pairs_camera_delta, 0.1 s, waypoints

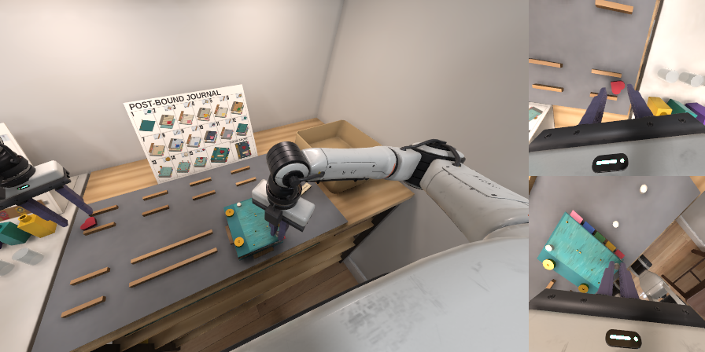R 37 157 487, 0 68 73, 83 41 -38, 13. L -550 115 513, 0 68 73, -75 49 -46, 49. Base. Camera 528, 0 -69 -73

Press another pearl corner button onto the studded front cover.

R: position x=+0 y=+8 z=+10 rotation rx=+0.0 ry=+0.1 rz=+0.3 grip=-6 | L: position x=+1 y=+0 z=+0 | base forward=+0 left=+0 turn_left=+0.0
